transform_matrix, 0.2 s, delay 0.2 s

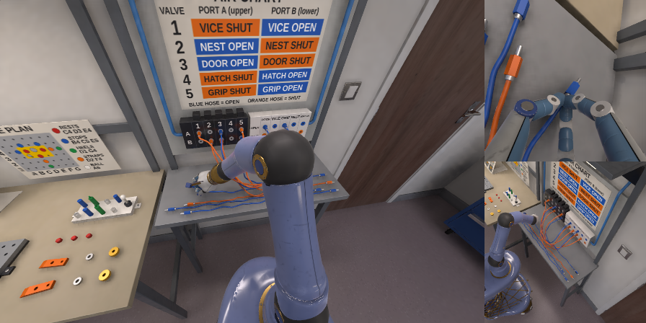R 537 254 39, 41 55 -73, 91 -23 34, 0, tips 0 -8 147, 3 2 145, -8 6 147. Base. Head -10 41. Camera 23 136 617, 74 -13 -66, -18 -98 0
matrix: -0.017 0.911 0.412 0.537 0.803 -0.233 0.548 0.254 0.596 0.340 -0.728 0.039; gripper: 0.000; thumb: 0.000 -0.008 0.147; index: 0.003 0.002 0.145; middle: -0.008 0.006 0.147
base: 0.000 0.000 0.000
head: -0.176 0.717

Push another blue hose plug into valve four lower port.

thumb: 0.000 0.003 0.141; index: 0.007 0.004 0.147; middle: 0.007 -0.004 0.137
